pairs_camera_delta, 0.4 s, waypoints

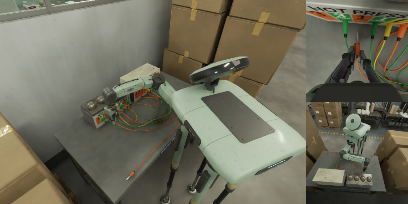R -284 133 1160, -7 73 69, 59 -52 61, 13. Base. Camera 952, 3 -75 -67

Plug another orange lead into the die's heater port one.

position x=-10 y=+1 z=+17 rotation rx=+0.3 ry=+2.8 rz=+2.2 grip=-12 | base forward=+0 left=+0 turn_left=+0.0
